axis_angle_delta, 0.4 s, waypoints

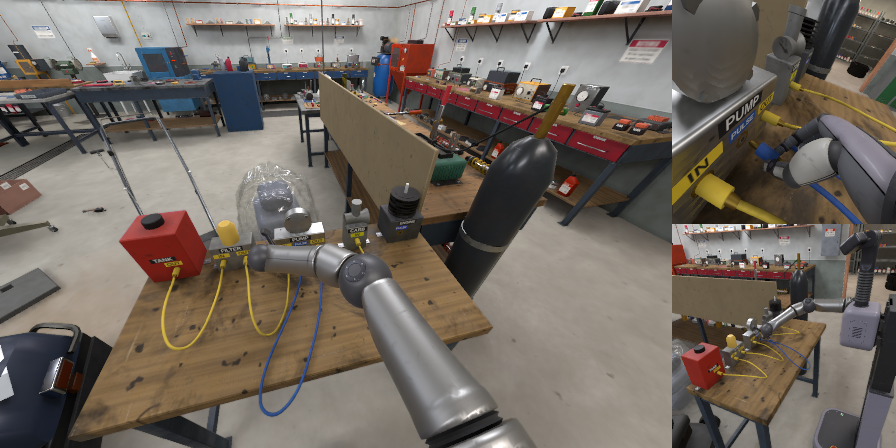R 644 -23 51, 53 -1 -85, -3 -100 0, 4, tips 16 27 104, 13 49 105, 5 37 53, -8 37 47. Base. Camera 135 -19 614, 75 -17 -64, -22 -98 0

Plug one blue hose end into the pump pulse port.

position: 0.9 0.0 0.2; rotation: 0.01 0.02 1.00 3.4; gripper: 0.0; thumb: 0.1 2.8 -1.3; index: 0.6 -2.8 -1.5; middle: 0.0 0.0 0.0; ring: 0.0 0.0 0.0
base: 0.0 0.0 0.0
